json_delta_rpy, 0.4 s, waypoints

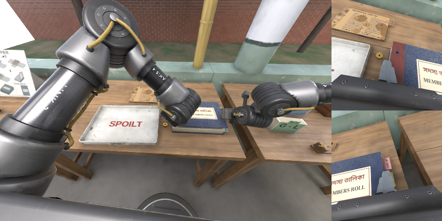R 560 -264 74, 73 1 -68, 3 -100 2, 0. L 547 21 74, 73 6 -68, 7 -100 -2, 0. Base. Head 6 46. Camera 131 8 501, 69 7 -72, 10 -99 0

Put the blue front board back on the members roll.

{"right": {"position": {"x": -1.1, "y": 6.2, "z": -3.8}, "rotation": {"roll": 1.1, "pitch": 0.0, "yaw": 0.8}}, "left": {"position": {"x": -2.2, "y": -6.2, "z": -4.2}, "rotation": {"roll": -1.2, "pitch": -0.1, "yaw": -0.7}}, "base": {"forward": 0.1, "left": 0.0, "turn_left": 0.0}}
